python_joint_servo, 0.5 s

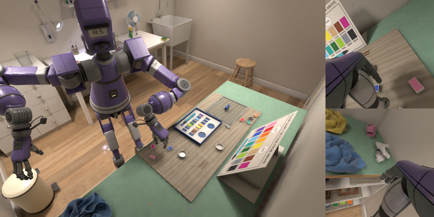R joints 85 116 -80 135 -123 52 -121, 312 -451 187, 0 0 -100, 91 -43 0, 96, tips 15 -12 123, 21 106 124, 4 106 125, -13 107 122. L joints 71 38 -80 123 22 -103 101, 425 110 64, 1 0 -100, -90 -43 0, 21, tips 14 -21 124, 15 -72 126, 6 -43 74, -10 -40 66. Torso joints 494. Base. Camera 967 -173 854, -66 37 -65, 51 86 -3
right.servo_j([1.479, 2.029, -1.395, 2.351, -2.140, 0.912, -2.105])
right.gripper.move(0.096)
right.move_thumb(0.015, -0.012, 0.123)
right.move_index(0.021, 0.106, 0.124)
right.move_middle(0.004, 0.106, 0.125)
right.move_ring(-0.013, 0.107, 0.122)
left.servo_j([1.238, 0.657, -1.393, 2.143, 0.392, -1.802, 1.762])
left.gripper.move(0.021)
left.move_thumb(0.014, -0.021, 0.124)
left.move_index(0.015, -0.072, 0.126)
left.move_middle(0.006, -0.043, 0.074)
left.move_ring(-0.010, -0.040, 0.066)
torso.move(0.494)
base.move(0.000, 0.000, 0.000)

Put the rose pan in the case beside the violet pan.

right.servo_j([1.479, 2.030, -1.394, 2.353, -2.139, 0.911, -2.105])
left.servo_j([1.243, 0.418, -1.403, 1.950, 0.365, -1.879, 1.808])
left.move_thumb(0.015, -0.021, 0.124)
left.move_middle(0.006, -0.044, 0.074)
left.move_ring(-0.010, -0.040, 0.065)
